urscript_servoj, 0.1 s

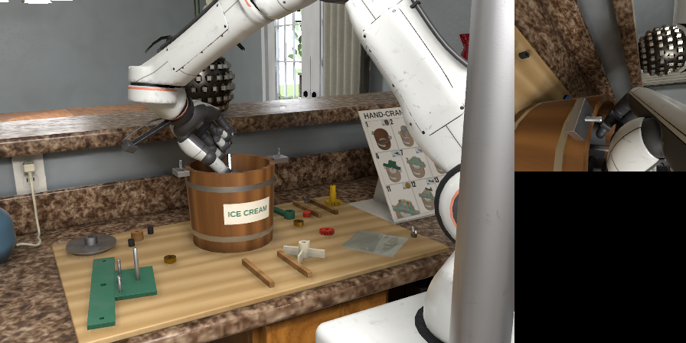R joints -29 28 91 -82 81 35, 665 105 163, -15 -62 -77, 97 -25 2, 20, tips 21 37 176, 22 96 178, 9 62 105, -14 58 92, -30 56 84. Torso joints 572. Base. Camera -346 516 430, 88 -42 -24, -44 -90 -3
servoj([-0.5060, 0.4934, 1.5831, -1.4269, 1.4065, 0.6060])
rq_move(218)
set_thumb([0.021, 0.037, 0.176])
set_index([0.022, 0.096, 0.178])
set_middle([0.009, 0.062, 0.105])
set_ring([-0.014, 0.058, 0.092])
set_little([-0.030, 0.056, 0.084])
set_torso([0.572])
set_base([0.000, 0.000, 0.0000])

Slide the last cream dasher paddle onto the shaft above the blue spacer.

servoj([-0.5058, 0.4918, 1.5832, -1.4265, 1.4087, 0.6024])
rq_move(217)
set_thumb([0.021, 0.038, 0.176])
set_index([0.021, 0.095, 0.178])
set_middle([0.009, 0.061, 0.105])
set_ring([-0.014, 0.057, 0.094])
